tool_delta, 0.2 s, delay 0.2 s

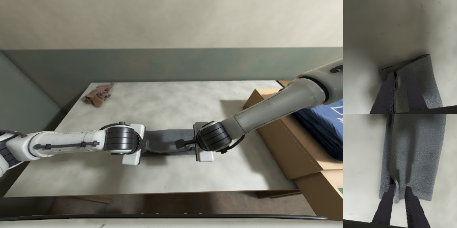R 106 491 242, -1 93 37, -2 -37 93, 22. L -125 490 232, 0 93 37, 9 -37 93, 22. Base. Head 0 49. Camera 1331, 0 75 66, 100 0 0

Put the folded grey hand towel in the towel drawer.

R499493487508499500511 L499493487508499500513 B500500500
